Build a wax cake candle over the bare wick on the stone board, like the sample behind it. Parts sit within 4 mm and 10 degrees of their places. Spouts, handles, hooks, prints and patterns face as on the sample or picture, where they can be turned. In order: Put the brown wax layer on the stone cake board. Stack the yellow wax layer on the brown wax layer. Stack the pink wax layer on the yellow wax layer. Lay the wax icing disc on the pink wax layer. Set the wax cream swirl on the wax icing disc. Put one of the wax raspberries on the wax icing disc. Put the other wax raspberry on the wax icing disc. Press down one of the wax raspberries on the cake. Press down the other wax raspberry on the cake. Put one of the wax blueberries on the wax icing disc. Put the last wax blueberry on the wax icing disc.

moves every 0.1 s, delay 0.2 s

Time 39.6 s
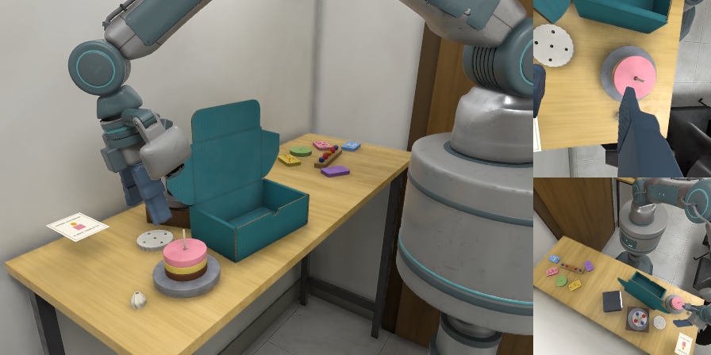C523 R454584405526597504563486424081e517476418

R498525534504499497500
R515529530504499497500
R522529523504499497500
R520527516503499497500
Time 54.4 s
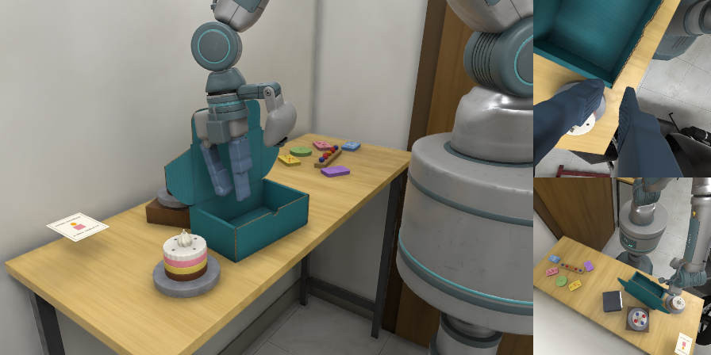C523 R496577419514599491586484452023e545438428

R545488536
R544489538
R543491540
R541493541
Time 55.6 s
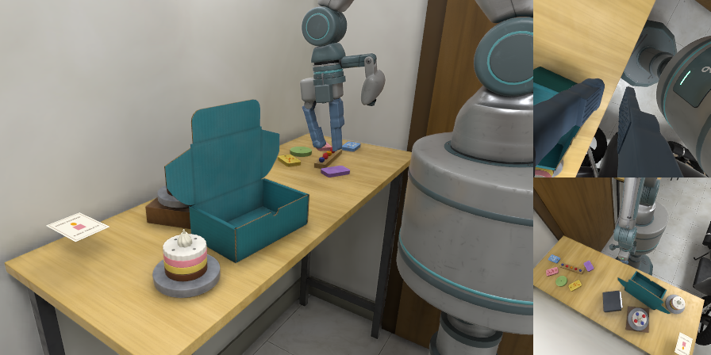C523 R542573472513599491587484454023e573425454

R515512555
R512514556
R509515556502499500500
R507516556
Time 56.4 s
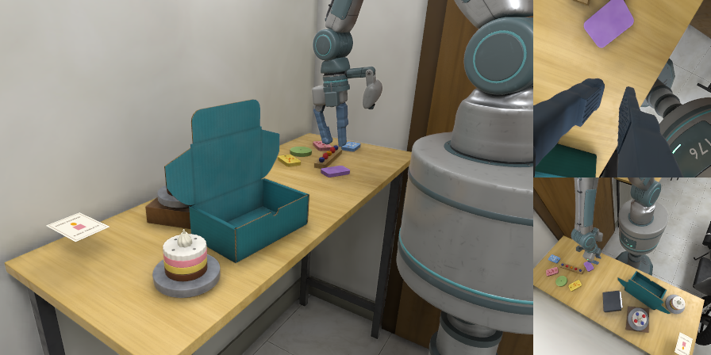C523 R551585517513599492588485454023e571438484

R498519555502499500500
R498520554
R499520550
R499520540
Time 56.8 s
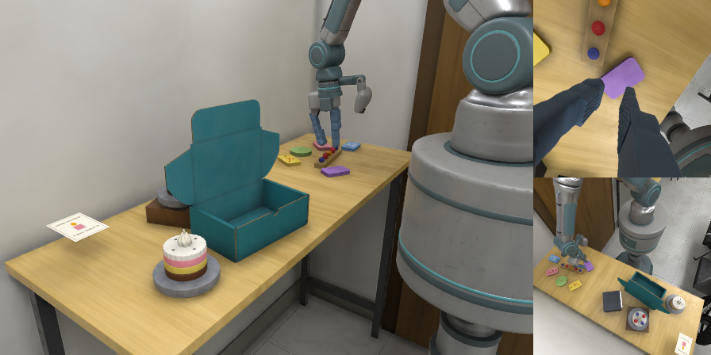C523 R550593539513599492588485455023e570450498

R499517528
R499510514
hold
R500499500
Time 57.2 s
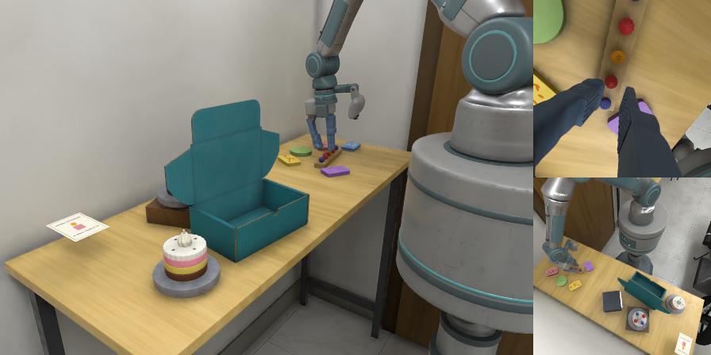C523 R550600552513599492588485455023e570460506

hold
R500500499500499500500
R499505499
R499510498
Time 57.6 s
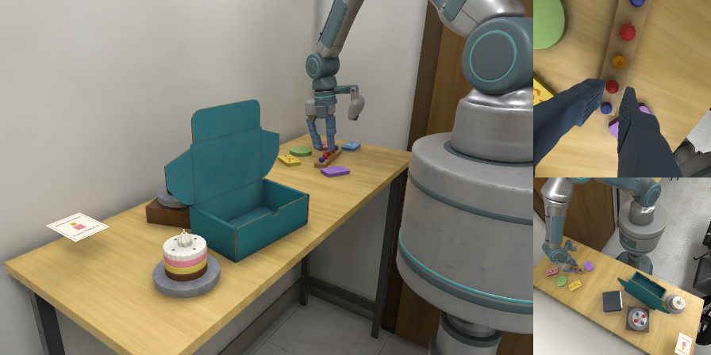C523 R550600552513599493588485455023e570460506

R499512498500500499500
R500512499
R500509499
R500506499
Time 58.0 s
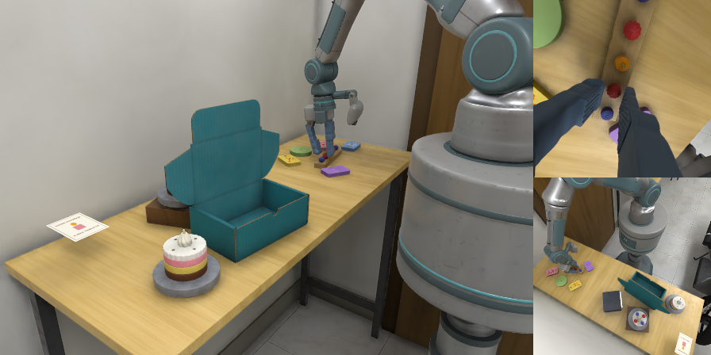C523 R550605552514599493588484456023e568463508

R500503499
hold
hold
R500499499500500500493
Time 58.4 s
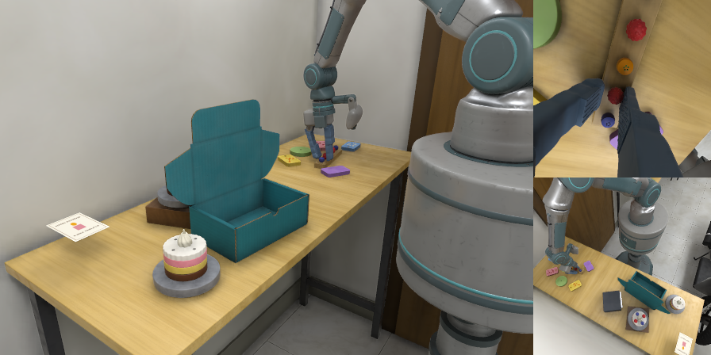C523 R550608552514599493588484456023e568465509

hold
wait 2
R500498499
R500495499
R500490499
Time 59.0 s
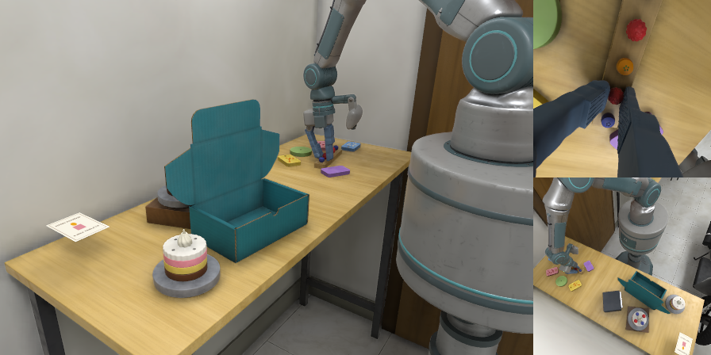C523 R550608552514599493588484456017e567465509

R500485499
R500483499
R500488499
hold
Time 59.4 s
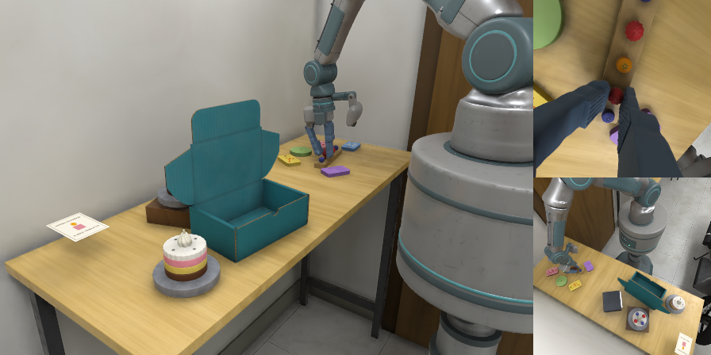C523 R550603552514599493588484456017e568462507

hold
R500498499
hold
hold
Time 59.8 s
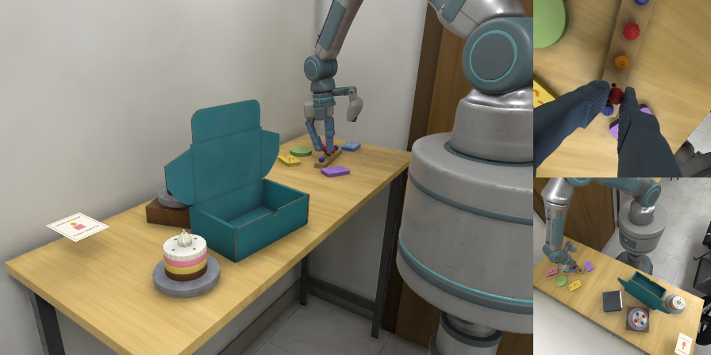C523 R550602552514599493588484456017e569461506

hold
R499488493
R498476485500501500500
R496463475
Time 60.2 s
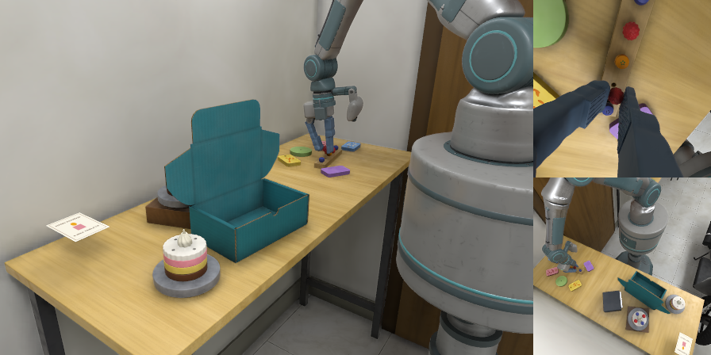C523 R550601552514599493588484456017e569460505

R495457468500502500500
R493453465
R493454464499502500500
R492456462499502500500
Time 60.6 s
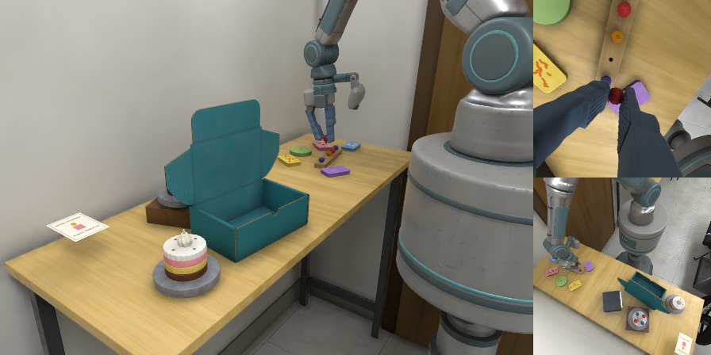C523 R548586542514599493588485454017e571445493

R492458460
R489462457499502500500
R486467454
R484474451499502500500
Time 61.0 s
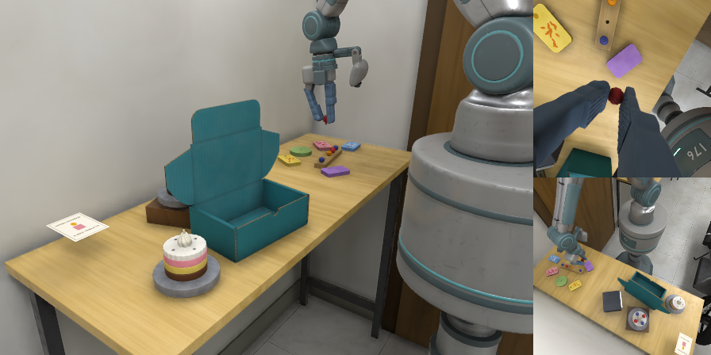C523 R544568526513599493587485452017e575432477

R482478449
R481483447499502500500
R480486446499502500500
R479490446499502500500
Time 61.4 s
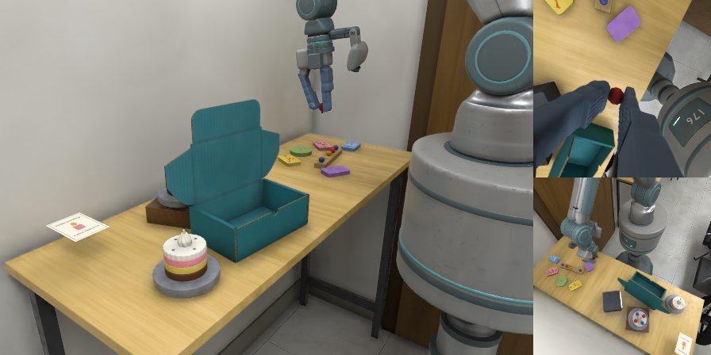C523 R537558506513599493585485450017e577425462

R478493447
R477496447499502500500
R477497447498502501500
R477499447498502501500
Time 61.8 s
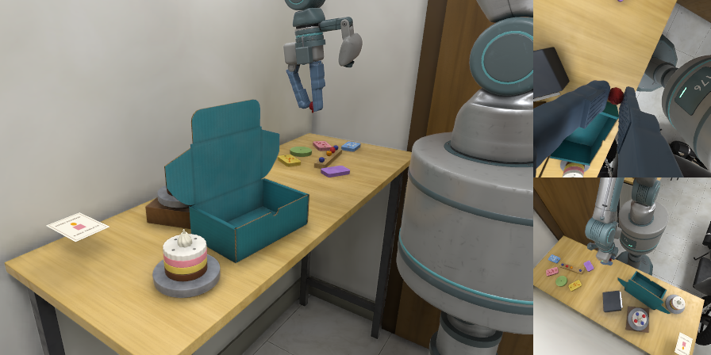C523 R528554484513599493584485448017e577423452

R476500447499502501500
R475502447499502500500
R475503447
R475505448499502501500
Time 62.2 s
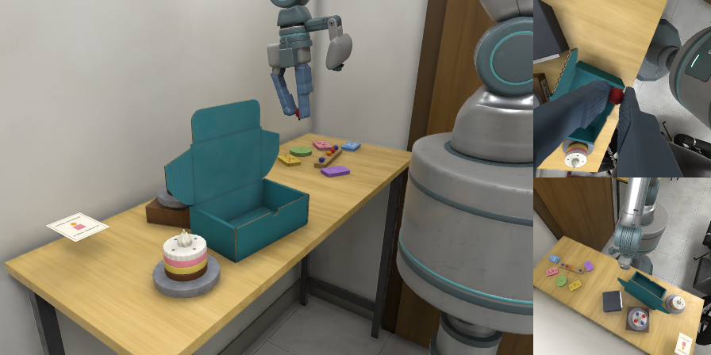C523 R519554462513599492583485446017e573423444

R475505448499502501500
R474506449499502501500
R473507449498502501500
R471509450498502501500
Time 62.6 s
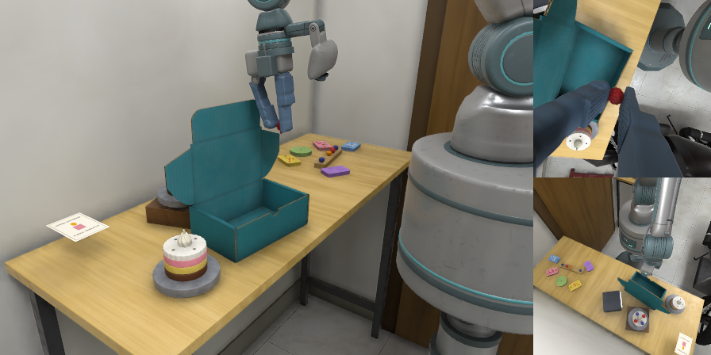C523 R508556441513599492581485444017e566425437

R470511452499502500500
R469513453499502500500
R467515455499502501500
R466519458499502501500
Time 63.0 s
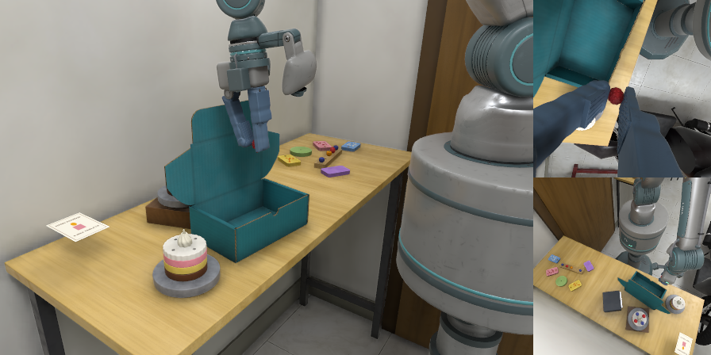C523 R496561421513599491580484442017e555431429

R464523462499502501500
R462528467
R461531471499502501500
R463534475499502501500
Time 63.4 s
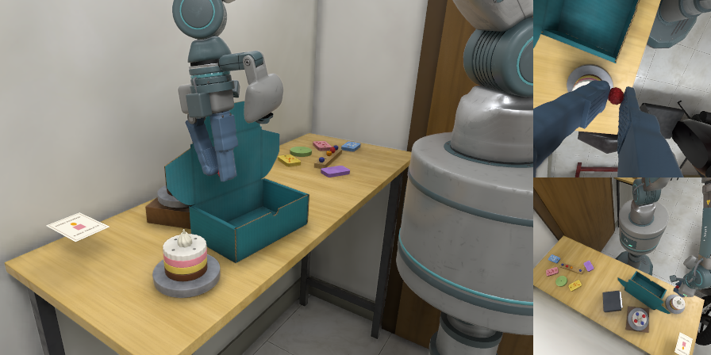C523 R481569404513599491578484440017e541442421

R466535477499502501500
R475533483
R485527489
R494516495
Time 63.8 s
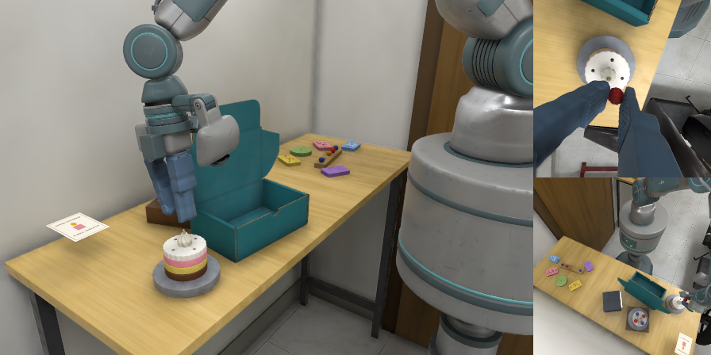C523 R467583394513599490577484438017e528458415

hold
R501499500500501501500
hold
hold
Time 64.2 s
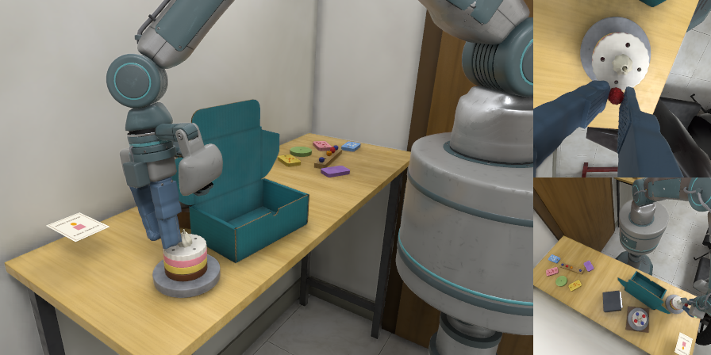C523 R464589392512599489577484438017e526461414

R503500502
R505501503
R505502503
R503503502501500500500
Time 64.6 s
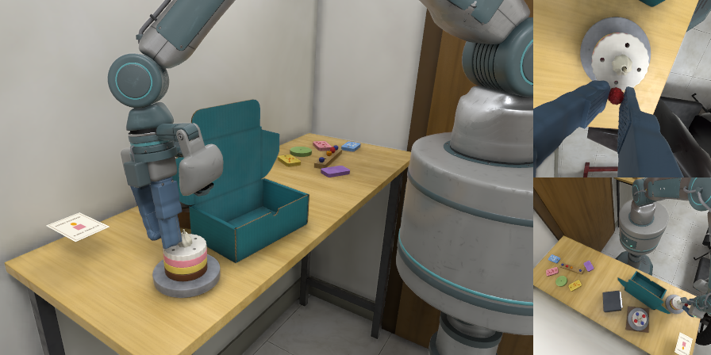C523 R464590393512599489576484438017e526461415

R502503501
R502503500
R502502500
R502502500
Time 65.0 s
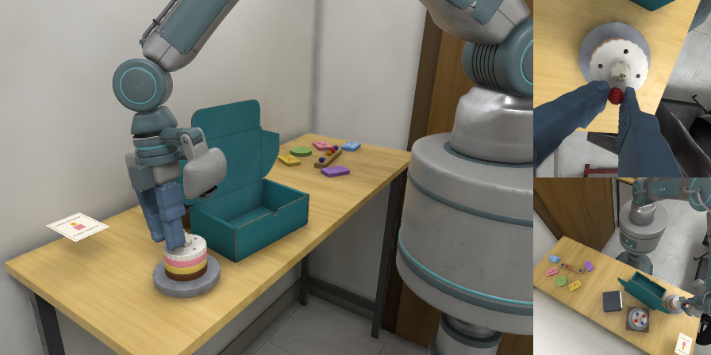C523 R465591393512599490576485437017e526461414

R501502500
R501502499
hold
hold
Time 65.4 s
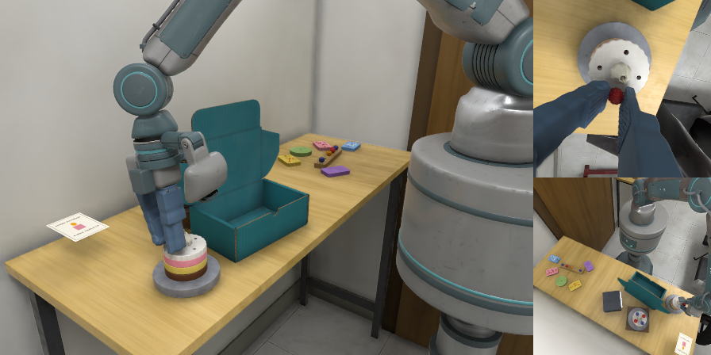C523 R465593393512599490576485437017e525462414

hold
R501501500
R502502500
R502502500
R502502500
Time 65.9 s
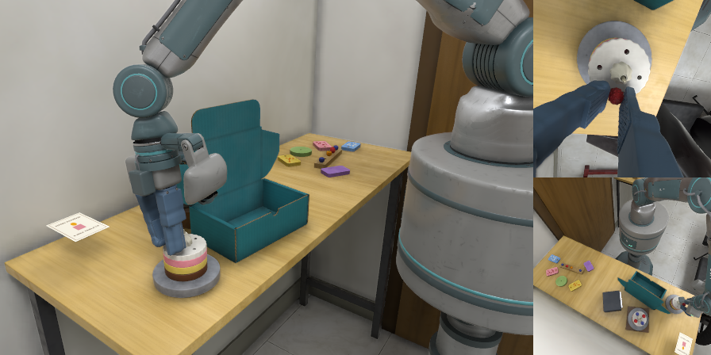C523 R465593393512599490576485437017e525463414

R501502500
hold
hold
hold
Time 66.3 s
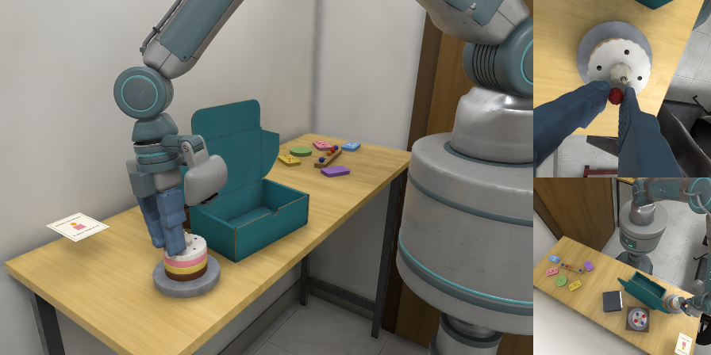C523 R465594393512599490576485437017e525463414

hold
R501499500500500500504
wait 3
R502498500
R502495500
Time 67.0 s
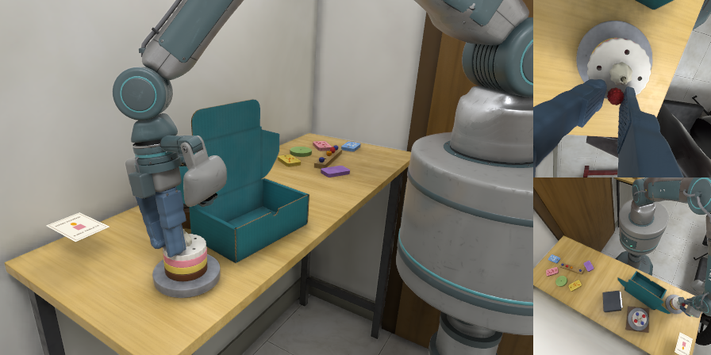C523 R465594393512599490576485437021e525463414

R502491500
R502486499
R503482500
R506477505
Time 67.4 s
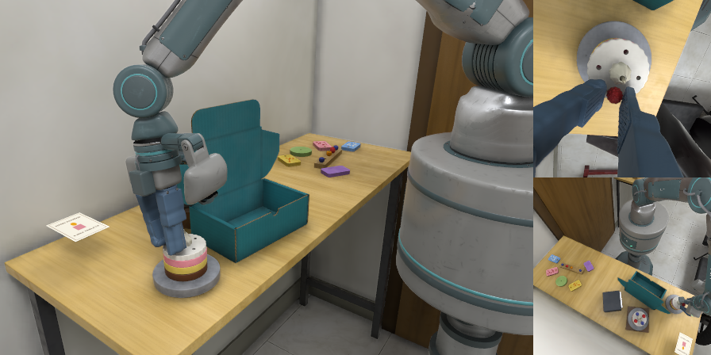C523 R465592393512599490576485437021e526461414

R510473511
R517467520500499500500
R524463528500498500503
R527461533
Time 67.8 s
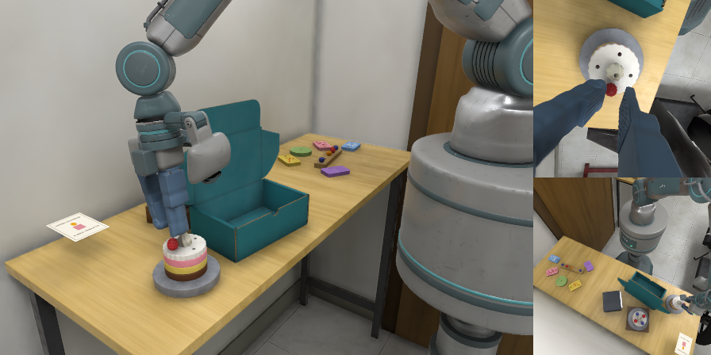C523 R468582396512599490577485437021e532452417

R529462534500499499500
R529464535500498499500
R529465535
R529465536
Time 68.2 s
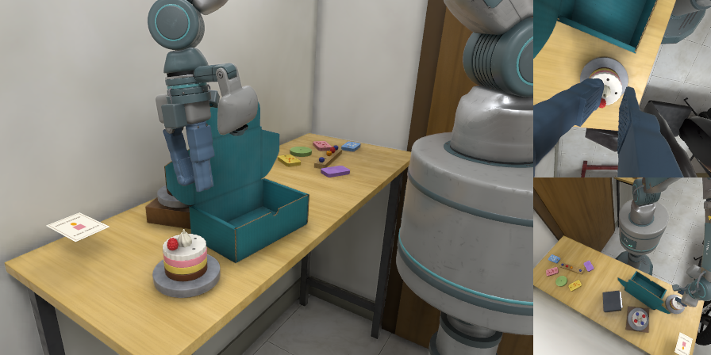C523 R479567410512599490578485439024e545439426

R530466537501498499500
R530468538
R530470539500498500500
R529473542500498500500
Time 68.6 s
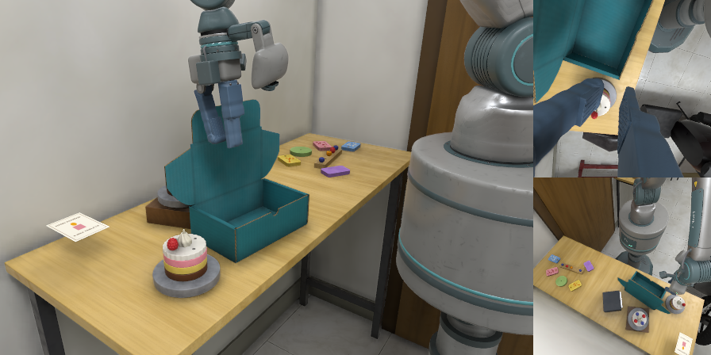C523 R490553425512599490579485441024e559428432

R529475544
R529479546501499499500
R529483547501498499500
R527488549
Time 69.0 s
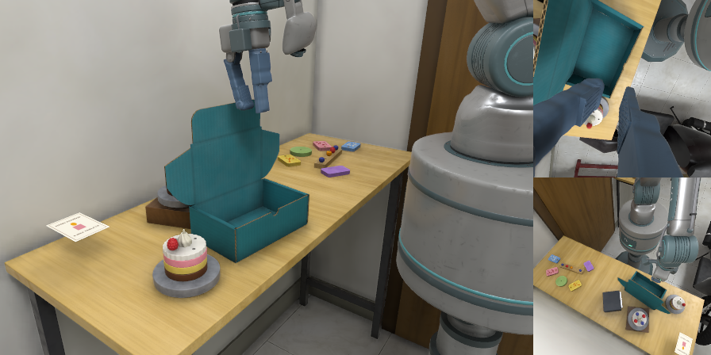C523 R502542442511599490581485443024e573422438

R526492551501498499500
R524498552
R523503552501498500500
R522507553
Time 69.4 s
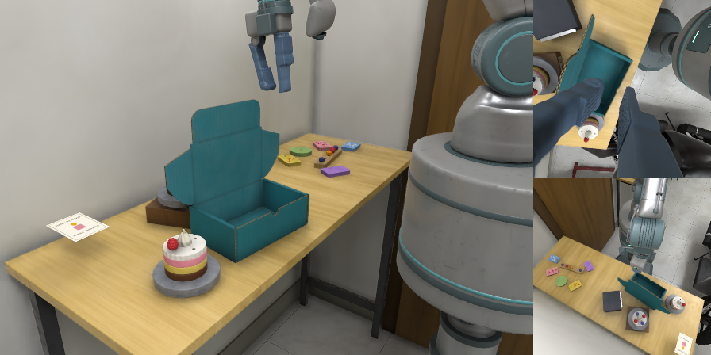C523 R512538463512599490582484445024e579421443

R522511553
R521515552501499499500
R521517550501498499500
R521519550502498500500
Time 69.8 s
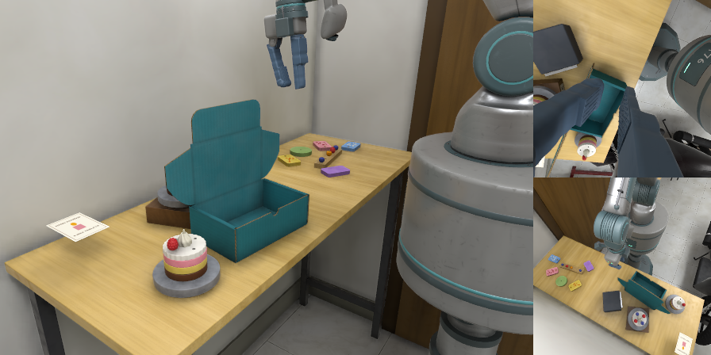C523 R521542484512599490583485446024e579422452

R521521549502498500500
R521524548501498500500
R521525548
R521527547501499500500
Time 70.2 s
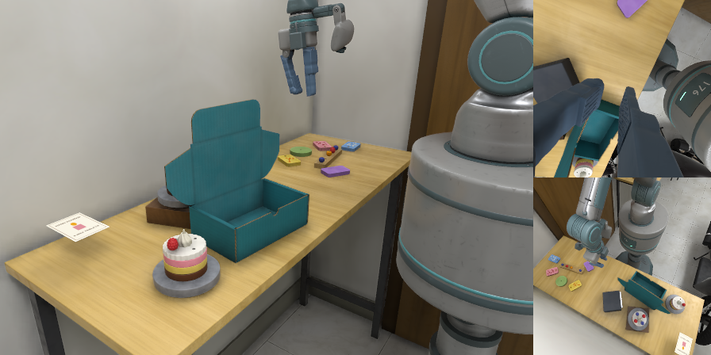C523 R530550504513599491584485448024e576426463

R520528546501498500500
R520529545
R520530545502498500500
R520531544
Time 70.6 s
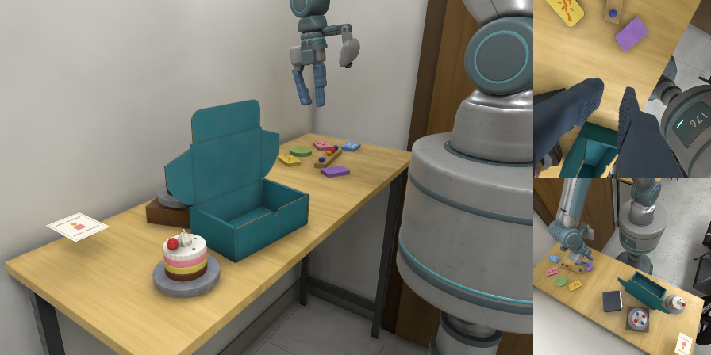C523 R538562524513599491586484451024e574433477

R520531543501499500500
R520532543501498500500
R520532543
R520533542501498500500
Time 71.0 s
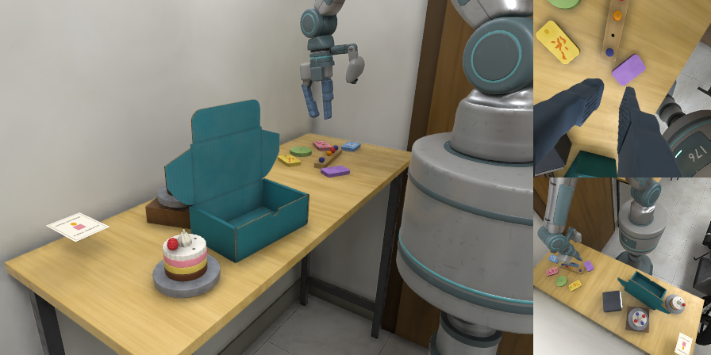C523 R546574542513599491586485452024e573443492

R519533542
R519534541501498500500
R517533538
R514530529502499500500
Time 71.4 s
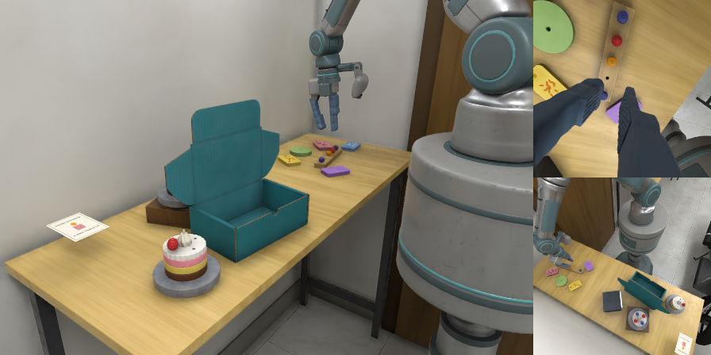C523 R554588559513599491587485454024e575457507

R509524519
R504513509
R501504502
hold
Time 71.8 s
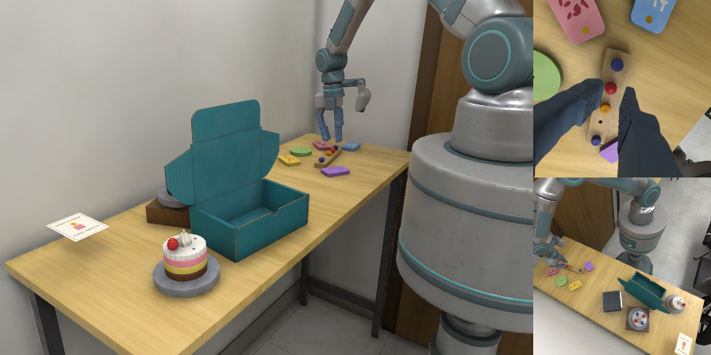C523 R559600570513599492588485455024e576467514

hold
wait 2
R499499498
hold
hold
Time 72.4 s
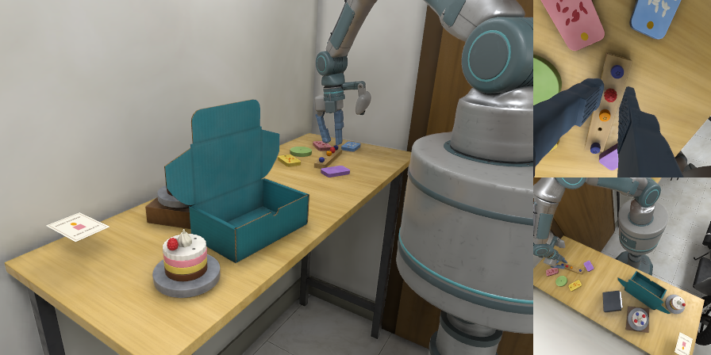C523 R559600571513599493588485455024e576467514

hold
R500500499503499502500
R499503499506499504500
R500506498505500504500
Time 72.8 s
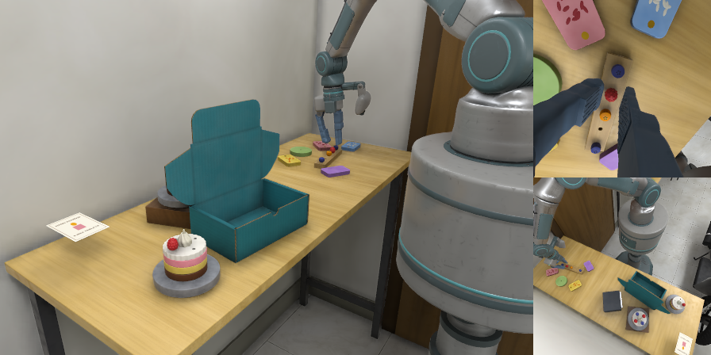C523 R559601571513599493588486455024e576466514

R500509498503500503500
R500510499
R499509499
R499507499
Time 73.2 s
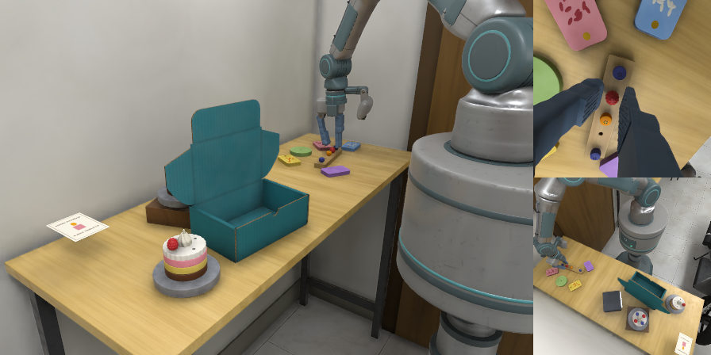C523 R559604570508600499589493455024e577466514

R500505499
R500502499
hold
R500499499500500500492
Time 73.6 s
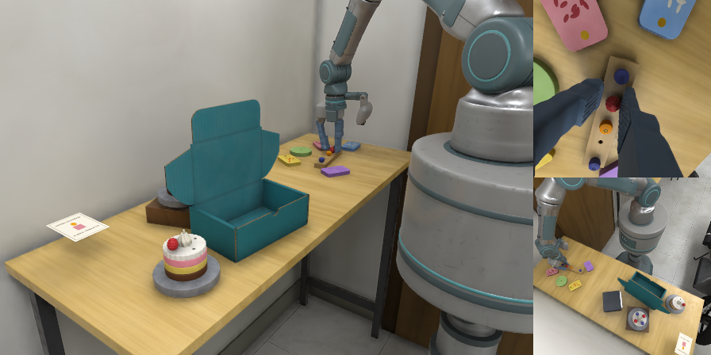C523 R559607571508600499589493455024e577468515

hold
hold
hold
R500498499
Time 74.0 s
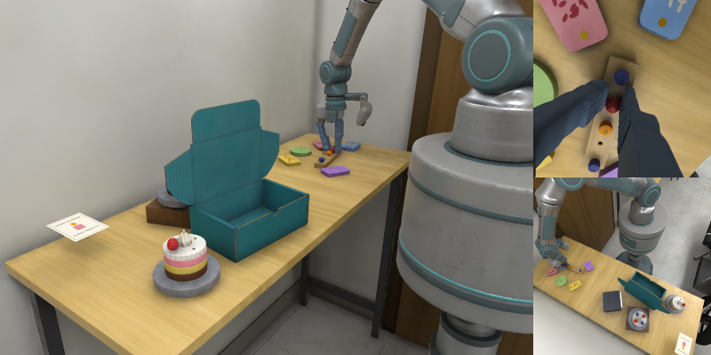C523 R559607571508600499589493455016e577468515

R500495499
R500490499
R500485498
R500482498
R500487498
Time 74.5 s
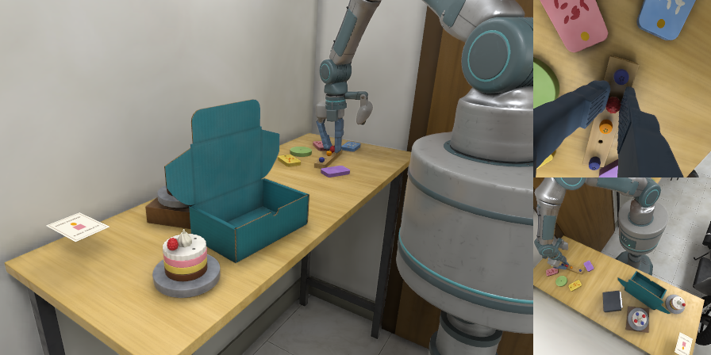C523 R559605571508600499589493455016e577466514

hold
hold
hold
hold
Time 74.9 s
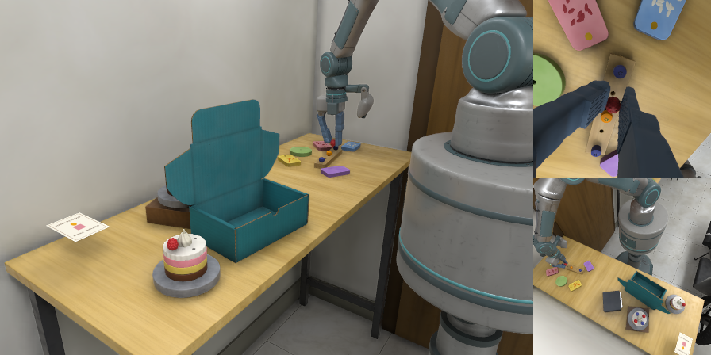C523 R559601571508600499589493455016e577464513

R498487494
R496475488
R492465476
R490462466
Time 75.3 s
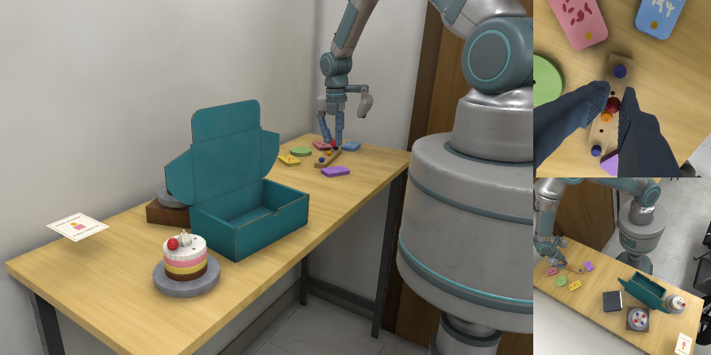C523 R558599569508600499589493455016e578460510

R487461459
R486464457
R485468454
R484471452
